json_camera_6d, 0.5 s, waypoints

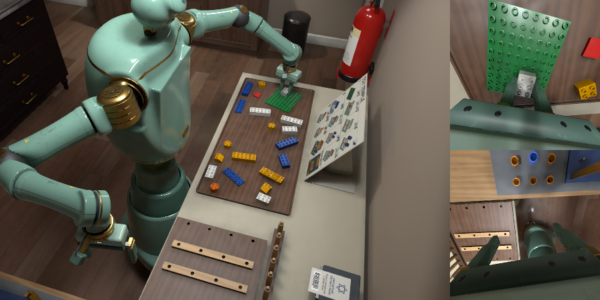R -294 272 934, -2 70 72, -99 -9 6, 110. L 298 -293 1772, -2 69 72, -81 -43 39, 31. Base. Camera 1091, 2 -70 -72
{"right": {"position": [-0.294, 0.272, 0.934], "rotation": [-0.106, 0.710, -0.696, -0.994, -0.090, 0.060], "gripper": 0.110}, "left": {"position": [0.298, -0.293, 1.772], "rotation": [-0.584, 0.582, -0.567, -0.812, -0.432, 0.393], "gripper": 0.031}, "base": [0.000, 0.000, 0.000]}

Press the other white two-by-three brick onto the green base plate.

{"right": {"position": [-0.294, 0.272, 0.934], "rotation": [-0.096, 0.707, -0.701, -0.995, -0.083, 0.053], "gripper": 0.110}, "left": {"position": [0.299, -0.300, 1.765], "rotation": [-0.584, 0.580, -0.568, -0.812, -0.433, 0.392], "gripper": 0.044}, "base": [0.000, 0.000, 0.000]}
